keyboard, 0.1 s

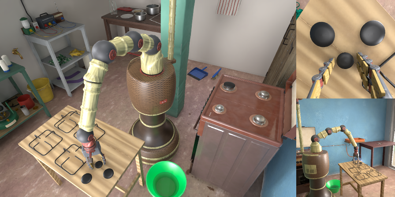R -345 996 563, 0 100 0, -97 0 -23, 60. Base. Camera 1658, -3 66 75, 100 4 0

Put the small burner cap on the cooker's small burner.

-
